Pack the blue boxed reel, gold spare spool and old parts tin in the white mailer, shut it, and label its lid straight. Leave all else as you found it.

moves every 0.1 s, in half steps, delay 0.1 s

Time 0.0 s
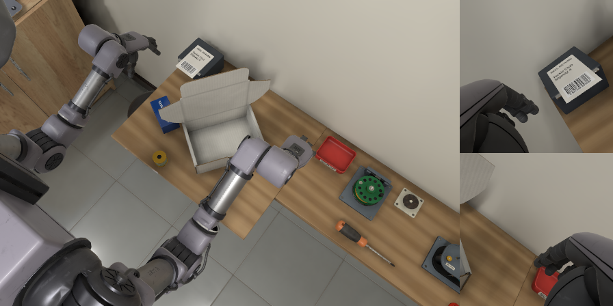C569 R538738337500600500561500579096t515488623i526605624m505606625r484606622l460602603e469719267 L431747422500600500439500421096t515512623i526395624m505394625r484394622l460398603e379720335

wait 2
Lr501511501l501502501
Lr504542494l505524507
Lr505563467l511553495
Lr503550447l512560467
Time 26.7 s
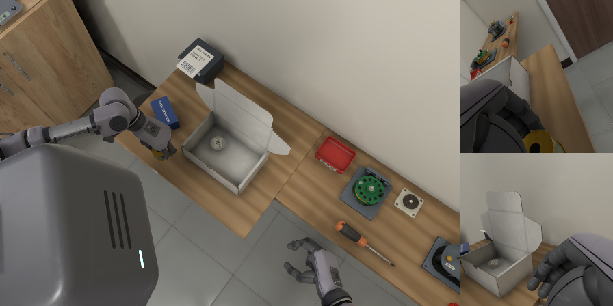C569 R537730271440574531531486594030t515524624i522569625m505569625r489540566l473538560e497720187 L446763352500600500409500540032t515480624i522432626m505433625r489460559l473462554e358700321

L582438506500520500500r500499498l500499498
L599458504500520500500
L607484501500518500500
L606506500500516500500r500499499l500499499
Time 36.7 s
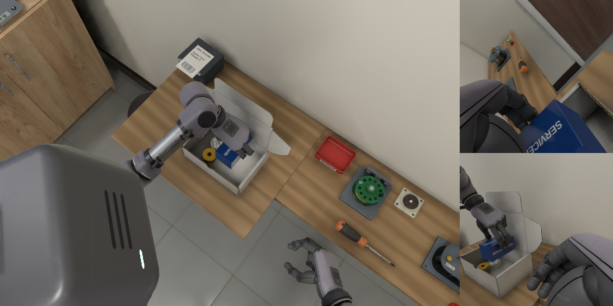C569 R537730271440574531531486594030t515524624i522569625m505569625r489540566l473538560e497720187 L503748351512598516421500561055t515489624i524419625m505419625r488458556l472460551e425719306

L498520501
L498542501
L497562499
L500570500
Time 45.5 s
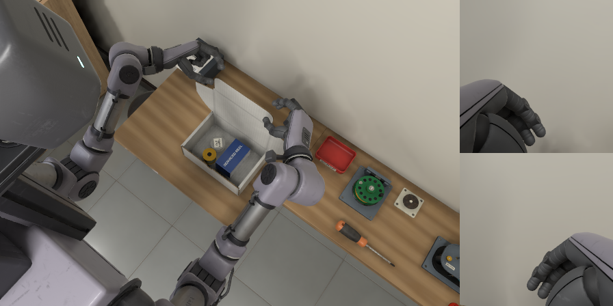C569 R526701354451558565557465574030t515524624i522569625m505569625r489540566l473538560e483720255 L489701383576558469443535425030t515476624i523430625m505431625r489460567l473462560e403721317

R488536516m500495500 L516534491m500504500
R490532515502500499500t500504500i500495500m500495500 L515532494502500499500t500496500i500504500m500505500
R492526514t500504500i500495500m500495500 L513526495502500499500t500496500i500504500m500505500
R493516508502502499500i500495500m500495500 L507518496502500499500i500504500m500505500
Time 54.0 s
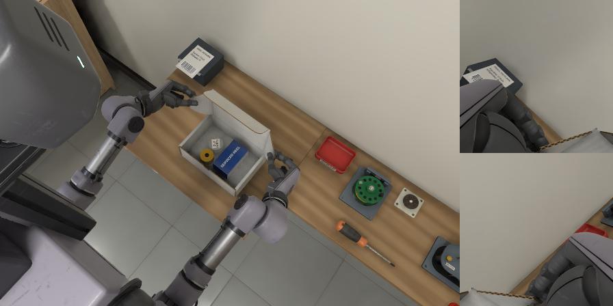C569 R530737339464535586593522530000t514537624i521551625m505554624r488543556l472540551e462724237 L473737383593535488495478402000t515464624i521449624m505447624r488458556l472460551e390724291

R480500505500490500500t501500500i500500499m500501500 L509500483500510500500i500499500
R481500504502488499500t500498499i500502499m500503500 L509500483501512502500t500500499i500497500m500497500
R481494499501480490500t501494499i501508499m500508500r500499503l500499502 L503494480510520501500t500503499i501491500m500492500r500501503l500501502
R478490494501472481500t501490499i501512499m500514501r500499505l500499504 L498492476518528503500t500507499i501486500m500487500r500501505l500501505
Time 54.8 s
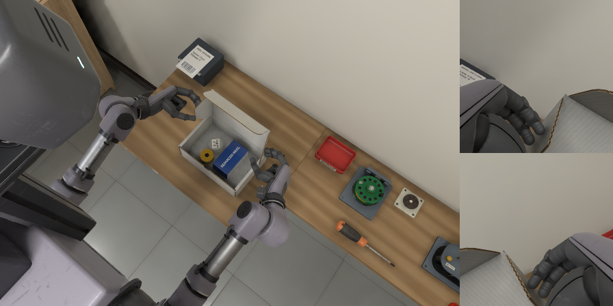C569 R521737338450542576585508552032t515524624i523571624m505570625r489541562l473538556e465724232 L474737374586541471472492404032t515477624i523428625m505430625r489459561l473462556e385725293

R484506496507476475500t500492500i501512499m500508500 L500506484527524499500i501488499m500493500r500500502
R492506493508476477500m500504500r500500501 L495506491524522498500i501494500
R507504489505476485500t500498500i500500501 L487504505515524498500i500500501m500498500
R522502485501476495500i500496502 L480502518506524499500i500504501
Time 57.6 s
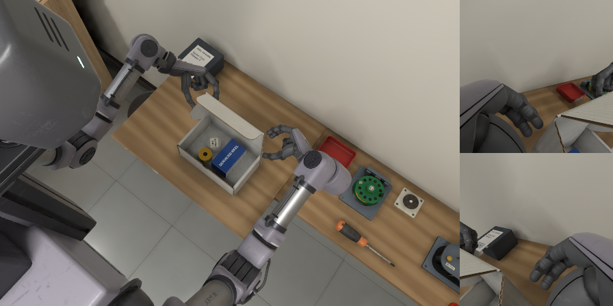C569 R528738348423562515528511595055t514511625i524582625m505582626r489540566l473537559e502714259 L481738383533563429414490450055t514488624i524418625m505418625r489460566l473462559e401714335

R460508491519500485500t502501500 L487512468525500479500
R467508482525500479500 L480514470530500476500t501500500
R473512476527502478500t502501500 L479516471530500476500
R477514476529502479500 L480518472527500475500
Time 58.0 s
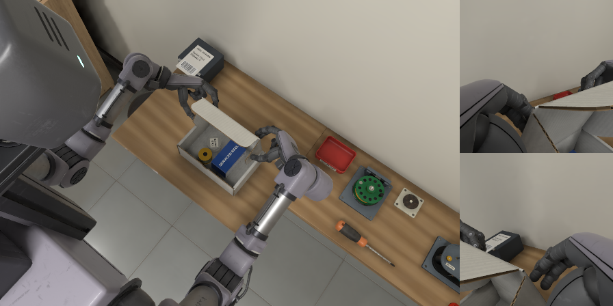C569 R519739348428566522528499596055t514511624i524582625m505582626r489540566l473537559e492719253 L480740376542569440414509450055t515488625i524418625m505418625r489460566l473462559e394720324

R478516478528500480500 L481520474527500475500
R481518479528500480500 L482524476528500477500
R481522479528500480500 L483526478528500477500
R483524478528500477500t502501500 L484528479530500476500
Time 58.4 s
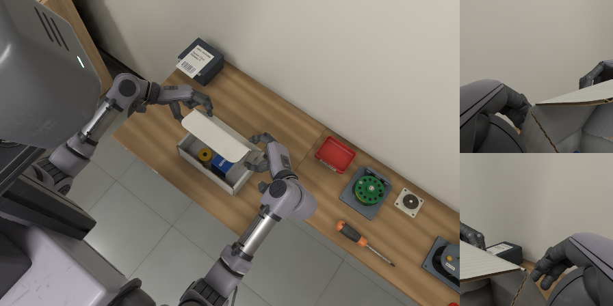C569 R515742343441571538526472593055t515512624i524582625m505582626r489540566l473537559e484723243 L476744370556572458418538456056t515488625i524417625m505418625r489460566l473462559e384723315

R484524479528500477500t501501500 L484528479528500477500i500502500
R485524481528500480500 L487528482527500478500t501499499
R487524485526500481500 L489526485521502481500t501502499i500499500m500497500
R489522488521500484500 L492518493509506492500
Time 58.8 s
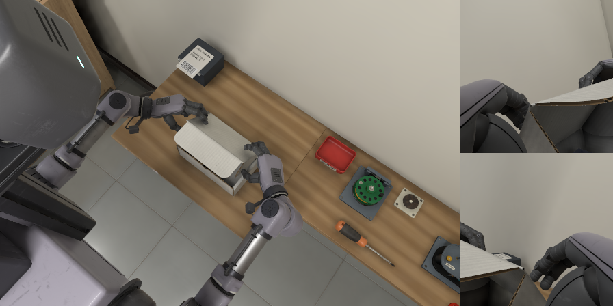C569 R512747339453571553519450584055t516512624i524582625m505582626r489540566l473537559e479724232 L474749367567569473426559467056t515489624i524417625m505418625r489460566l473462559e376724309

R492518491516502488500 L494506501499512505500t501503500
R494512494513502490500 L497500506492516514500
R494510494509498492500t500499500i500502500m500501500 L497498506490516515500t501502501i500501500m500499500
R498506497501492497500t500496500i500503500m500503500 L495498503489510513500t501503500i500498500m500497500
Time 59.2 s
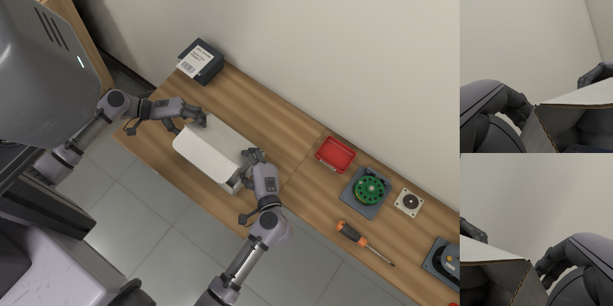C569 R511751337460568562514438577054t516512624i524582625m505582626r489540566l473537559e477725227 L472751366565570470424559474061t515492624i524415625m505416625r489460566l473462559e375723312

R503502498490488503500 L494498501489506513500t501503500
R505500497485486506500t500496500 L496498500487504514500i500499500
R505500497484486509500t500497500 L497498499487504514500t500501500i500499500m500498500
R506498494479486512500t500497500i500503500m500503500 L496496498479500516500t499502500i500498500m500497500
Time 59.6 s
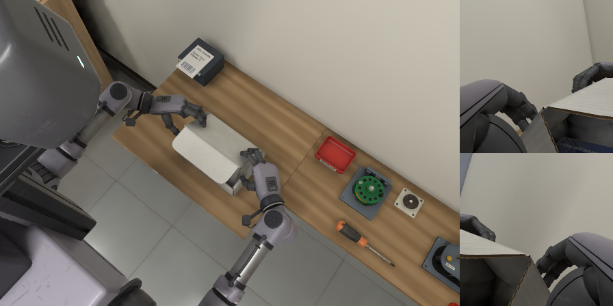C569 R511752336456570556508441580061t515509624i524585625m505584626r489540566l473537559e481724228 L471751366556573460417550474068t516495624i524411625m505413625r489460566l473462559e377723316

R503496494472490516500t500499500i500501500m500502500 L495494496472496520500t499501500i500499500m500498500
R499494494471498521500t500497500i500504500m500505500 L495492496469494522500t499504500i500497500m500496500
R496492493471504526500t500499500i500501500m500501500 L498490497467492523500t500501500i500499500m500499500
R496492493471506526500t500495500i500504500m500504500 L498488497469492522500t500504500i500497500m500496500
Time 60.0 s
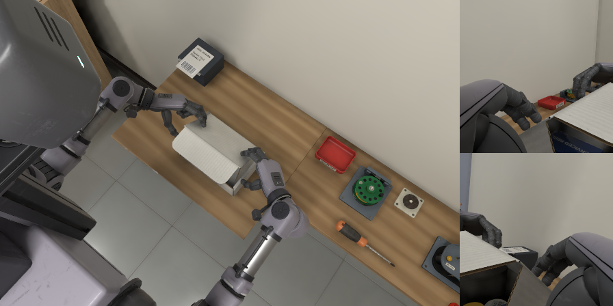C569 R511751335444572540509457590067t515506624i524588625m505588626r489540566l473537559e485724233 L470750365547571448412532464073t515497624i525409625m505408625r489460566l473462559e379722317

R497490495471506526500t500498500i500501500m500501500 L497488495469492522500t500501500i500499500m500499500
R498488497471508526500t500495500i500503500m500505499 L498488497469490522500t500504500i500496500m500496500
R497488499473510525500t500498500i500501500m500502500 L499488498470490524500t500501500i500499500m500499500
R496488498471510526500t500495500i500504500m500505500 L501486497470490524500t500504500i500496500m500497500
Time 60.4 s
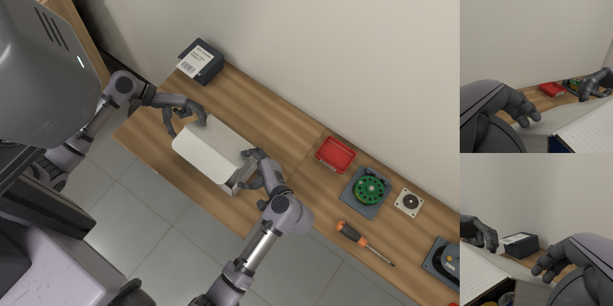C569 R510749333433568529518477596073t515503624i525591625m505592625r489540566l473537559e485723236 L469747364541565436411511455079t515499624i525407625m505404625r489460566l473462559e382722318

R497486499470510524500t500498500i500502500m500501500 L501486497472492523500t500506500i501494500m500495500
R500486500470510524500t500496500i500504500m500503500 L502492499483496514500t500506500
R498486501473508522500t500494500i501506500m500505500 L500498500494498506500m500497501
R497492499482504513500i501506500m500505500 Lm500500501
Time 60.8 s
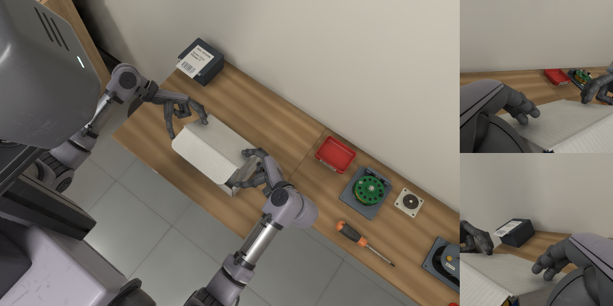C569 R509745332422560520529506596083t515498624i525595625m505597625r489540566l473537559e486723239 L469744364535557425415485449093t515506624i525399625m505397625r489460566l473462559e386722320

Rm500504500 Lm500502500
Rm500501500 Lm500503500
R502500499500500500500 Lm500504500
Rm500499500
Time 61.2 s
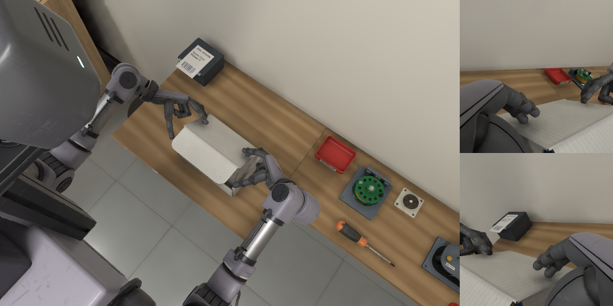C569 R509744332419557516530515594094t515493624i525601625m505602625r489540566l473537559e486723241 L469744364535556425415485449095t515508624i525399625m505396625r489460566l473462559e386722320

Lm500504500
hold
R495498499494504506500t500497499i500503499m500502500 L496498498494498506500t500503500i500498500m500501501
R486492496484512512500 L495492496486494515500
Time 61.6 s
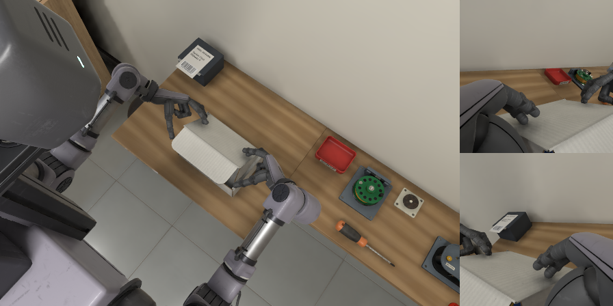C569 R509744332419557517530515594094t515493624i525601625m505602625r489540566l473537559e486723241 L469744364535556425415485449094t515508624i525399625m505398625r489460566l473462559e386722320

R482488497477522513500m500502500 L498488492482484522500i500498500
R481488499475528509500t500497499i500503499m500503500 L502488487485476522500t501502499i500498499m500499500
R482494501480532502500i500502500 L506492483494470517500
R480500505492534493500 L507498480506466510500m500498500
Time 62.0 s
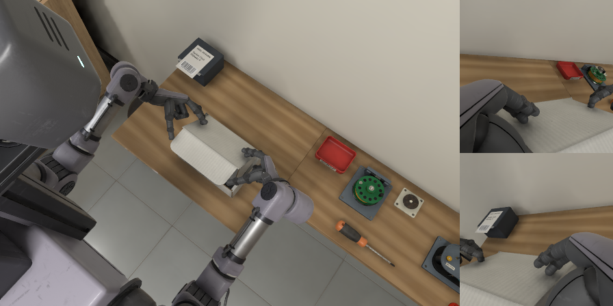C569 R506741332418553522544532584096t515489623i526605624m505607625r489540566l473537559e480723243 L469741362538553424426468440096t515511623i526398626m505395625r489460566l473462559e388722318

R480506502505528485500t500500501i500499501m500499501 L505506481515472498500i500497499m500501500
R486514499514518480500m500498501 L502514487521482488500m500501500
R493518499520508479500t500503501i500497501m500495501 L501516493525490483500t500497501i500499499m500504500
R496516498522502478500i500497501m500498500 L500516496526496481500
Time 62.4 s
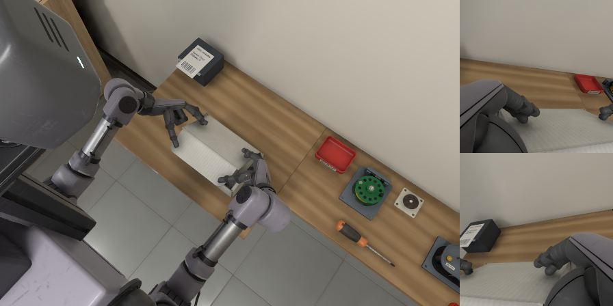C569 R503743333430560539561522576096t515487623i526605625m505606626r489540566l473537559e463723242 L471743359552560439438478425096t516512623i526398626m505396625r489460566l473462559e389724303

R497514499523500480500t500510503i499493502m500496500r500500499l500500499 L501516497524500482500t499495502i500501500m500503500
R498514501522500483500t500508502i500495501r500500497l500501498 L499514498521500484500t499492502i500497499m500501500
R501512502519500485500t500507502i500495501m500496500l500500498 L501512502519500485500t499488502i500498499m500503500r500500498l500500499
R501510502517502486500t500506501m500497500r500500497l500501498 L501510502517500486500r500500497l500500497
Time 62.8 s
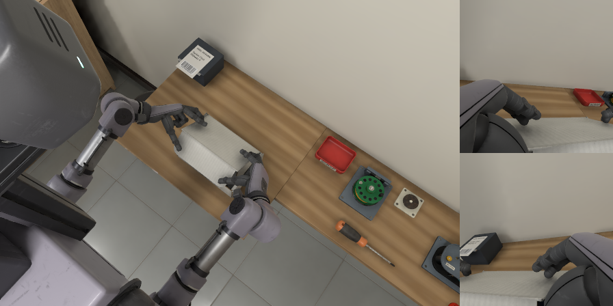C569 R503746333437562548563504578092t515493625i525598626m505602626r489540565l473538558e458723236 L471746359559562449437496423092t515508624i525403627m505399625r489460566l473462559e384725296

R501510502516502488500t500504501i500498500r500501498l500501498 L501510502515500487500t500492501r500500497
R501510502516500488500r500501498 L501510502514498485500i500498499m500502500r500500497l500500498
R501510502515500487500t500502500i500498499m500498500l500500499 L504510502514498485500t499495500r500499498l500499498
R502508503515500487500t500502500 L504510502515500487500
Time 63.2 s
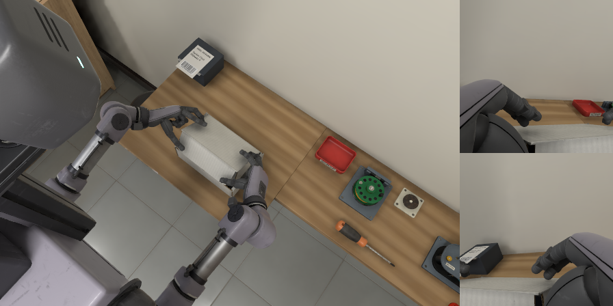C569 R503748334444561556563486577084t515498626i525595627m505599626r489541561l473539555e457723232 L471748360567561457438514423082t516501625i525405627m505402625r489460562l473462556e380725294

R502508503515500489500t500502500i500499500r500500499 L504508502515500489500t499496500i500497499m500501500r500499499
R504508502513500490500t499503500i500499500m500498500 L504508502513500490500t499496500i500497499m500502500
R503506501510500490500t499503500i500498500m500498500 L503506501510500490500i500497499
R504506502511500491500t499503500m500498500 L502506503510500490500t499497500i500497498m500502500
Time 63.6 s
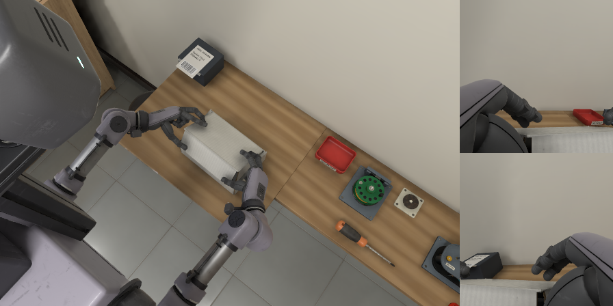C569 R504750335449559562561474575080t516500626i525593626m505597626r488541560l473539555e457723229 L472750361571560463439526425076t516497625i525407628m505403625r488458561l473461555e378724293

R504504502508502493500t499503500i500499500m500498500 L502504503508498493500t499497500i500497498m500502500
Rt499503500i500499500m500498500r500500501 Lt499497500i500497498r500501500
R501500502502500499500t499503500i500498500m500498500 L500500500502500499500t499497500i500497498
Rt499503500 Li500497498m500501500
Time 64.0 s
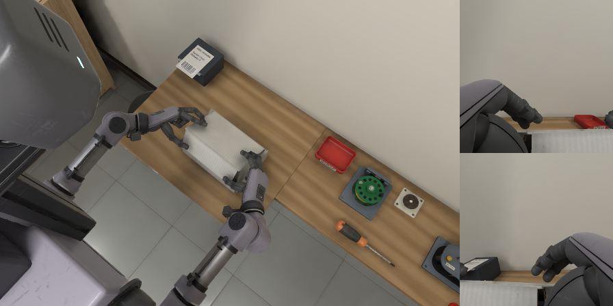C569 R504750335452559565560468573076t516502626i525592626m505594626r488541561l473539555e458724228 L472750361574558466441532426073t516495625i524409628m505405625r488459561l473461555e377724293

Rt499503500i500498500m500498500 Lt499497500i500497498m500501500
Rt499503500 Li500497498m500501500
Rt499503500i500498500m500498500 Li500497498m500501500
Rt499504500 Li500497498m500501500
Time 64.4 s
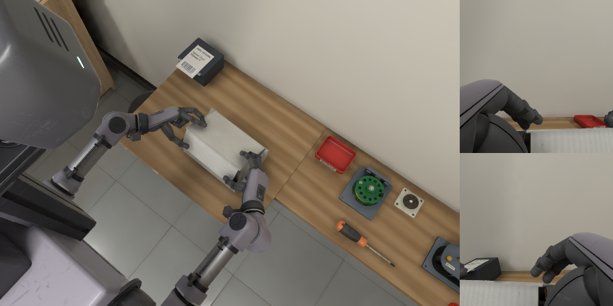C569 R504750335452558565560468573073t516504625i524590626m505593626r489541561l473539555e458724227 L472750361574558466440532426070t516493625i524410628m505406625r489459561l473461555e377724293

Rm500498500 Lt499498500i501496498
R501500502i500499500 L502500503i501496498m500501500r500500501
R502500508498502501500l500500501 L508502509498502501500i501496498l500501501
R504500511i500499500m500498500r500500501 L510502513498504501500i501496498
R506500510503502498500t499504500i500499500m500497500 L510500513503502498500i501496498m500501500
R506500506506500494500t500504500 L507500508506500494500i501496498
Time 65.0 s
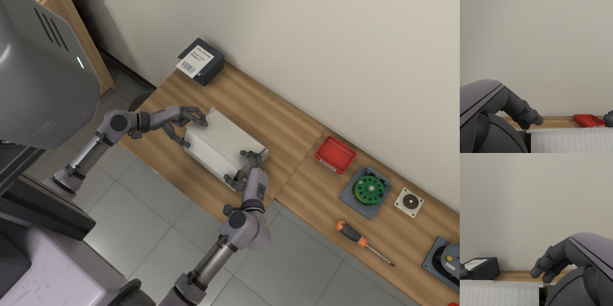C569 R505750336452559565561469573070t516505625i524588626m505592626r489541561l473538556e458724229 L473750362573558464439531427069t516493625i524411629m505407625r489459561l473462556e378724296

R504500502506500494500i500499500 L504500502508500493500i501496498
R505500504506500494500i500498500m500497500 L503498505508500493500t499498500i501496498
R505500504508500493500t500503500 L504500507506500494500i501496497m500501500
R505500504507500496500t500504500 L505500504507500496500
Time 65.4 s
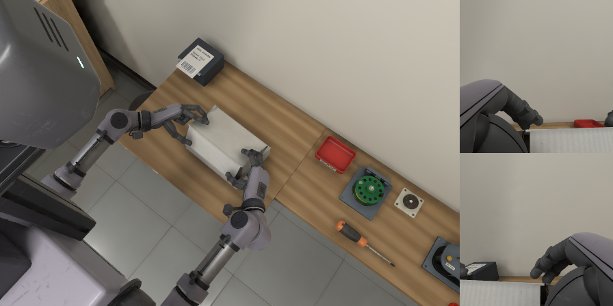C569 R506750337454558568560464571067t516506625i524587626m505590626r489541562l473539556e459724228 L474750364575557467440537429068t516492625i524411629m505408625r489459562l473462556e377724297

R502500503503500498500t499504500i500498500m500498500 Lt499498500i500498498
R501500502t499504499m500497499 Lt499496499i500501499m500502500
Lm500503500
Rt499505499i500498499m500496499 Lt499496500i500503500m500503500
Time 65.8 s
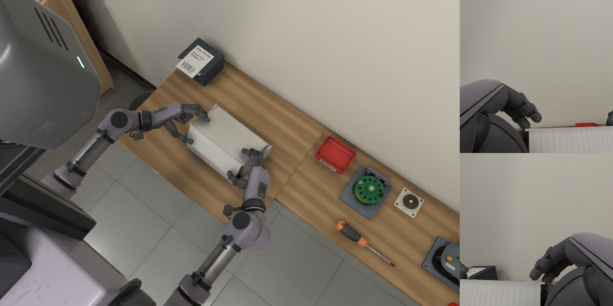C569 R506750338456556570559460570064t516508625i524584626m505589626r489541562l473539556e460724228 L475750364576557469441540430068t516491625i525408626m505408625r489459562l473462556e377724297

Rt499506500i500497500m500495500 Lt499495500i500504500m500505500
R501498502497500502500t500503500i500499500m500497500 L502498503497500502500t500497500i500502500m500502500
R505496504492500507500t500499500i500502500m500500501 L506496506491500505500t500501500i500499500m500499500
R507494508490500510500t500499500i500501500m500499500 L508494509489502509500i500497500
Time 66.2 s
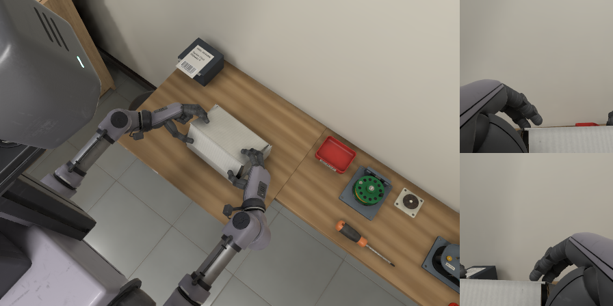C569 R506750338455557569559461570060t516510625i524582626m505588625r489541562l473539556e460724228 L475750364576557468441540430062t516489625i524413626m505411625r489459562l473462556e377724298

R509496508487500510500i500501500m500500499 L509494508488502511500i500497500m500498500
R507496508485500511500m500499499 L507498508486500512500i500499500m500499500
R506498506486502512500t500501500i500501500m500499500 L506500506486498512500t500499500i500499500
R506500506488502511500t500499500i500504500m500502500 L506500506488498511500t500502500i500496500m500496500
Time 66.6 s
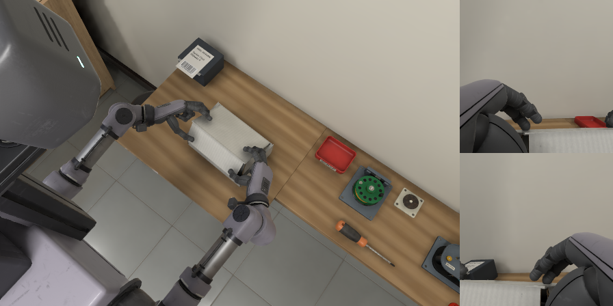C569 R508749339451559564562471573065t516507624i524583626m505590625r489541562l473539556e461724232 L476749366572559463438529427067t516492625i524410626m505409625r489459562l473462556e381725299

R506502506487500510500t500494500i501508500m500507500 L506500506488500511500t500509500i501492500m500492500r500500501l500500501
R507500508487500510500t500498500i500504500m500503500r500500501 L507498508489500509500t500506500i500496500m500495500
R507498508489500509500t499496500i500505500m500505501l500500501 L507498508489500509500t499510499i500495500m500495500r500500502l500500502
R506500506489500509500t499497500m500502501r500499502l500499502 L506500506490500510500t499509499i500495500r500501503l500500502
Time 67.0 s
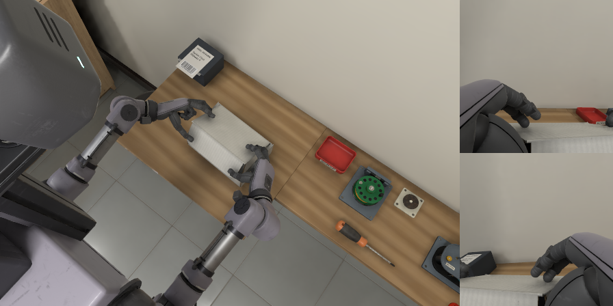C569 R509749341447561559564483575076t517501624i524589626m505594625r489541562l473539556e462724236 L477749367567561458437517424081t516499625i525403626m505402625r489459562l473462557e385725301

R504500507489500509500t498494500i501507500m500505500r500499502l500499502 L506500506490500510500t499512498i501492498m500495500
R504500507489500509500t498497500i500504500m500502500r500499502l500499502 L506500506489500509500t500504500i500496499m500497500r500500502l500500501
R504502507489500509500t498495500i501506500m500505500r500500502 L505500504489500509500t500503500i500496499m500495500
R503502505491500508500t498493499i501507500m500507500l500500501 L502500503491500508500t500502500m500496500l500500501
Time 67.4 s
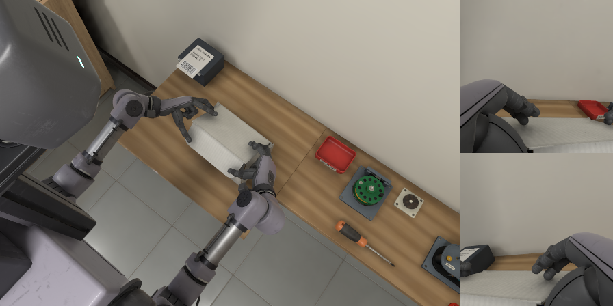C569 R510749342442562554565494576087t516495624i525595626m505598625r489540565l473537558e464724240 L478749368563561452436506423096t515510623i526398626m505398625r489460565l473462559e388724304

R501500502496500505500t498491497m500508500
Ri501505499
R499502498t499496498m500502500
Rt500500501m500499500
